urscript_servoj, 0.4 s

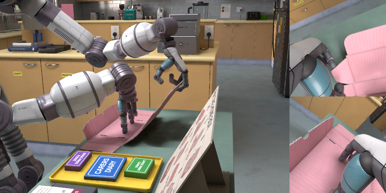R joints 30 18 -25 100 54 -85 -53, 574 -42 802, 2 0 -100, 10 99 0, 60, tips 20 3 154, 22 113 155, 8 54 91. L joints 57 19 -37 87 38 -99 41, 724 66 930, -43 -14 -89, -90 -3 44, 28, tips 24 -25 133, 24 -92 135, 8 -54 93. Torso joints 539. Base. Camera 820 -1329 1269, -13 96 -26, 99 13 -2
servoj([0.5306, 0.3162, -0.4279, 1.7468, 0.9449, -1.4842, -0.9317]) # right
rq_move(126) # right
set_thumb([0.020, 0.003, 0.154]) # right
set_index([0.022, 0.113, 0.155]) # right
set_middle([0.008, 0.054, 0.091]) # right
servoj([0.9896, 0.3278, -0.6463, 1.5184, 0.6593, -1.7355, 0.7238]) # left
rq_move(196) # left
set_thumb([0.024, -0.025, 0.133]) # left
set_index([0.024, -0.092, 0.135]) # left
set_middle([0.008, -0.054, 0.093]) # left
set_torso([0.539])
set_base([0.000, 0.000, 0.0000])

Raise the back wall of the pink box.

servoj([0.5216, 0.3149, -0.4263, 1.7225, 0.9437, -1.4627, -0.9525]) # right
rq_move(113) # right
set_thumb([0.021, -0.001, 0.154]) # right
set_index([0.021, 0.116, 0.155]) # right
servoj([1.0198, 0.3128, -0.6934, 1.4198, 0.6435, -1.6333, 0.5813]) # left
rq_move(198) # left
set_index([0.024, -0.090, 0.135]) # left
set_middle([0.008, -0.055, 0.093]) # left
set_torso([0.538])
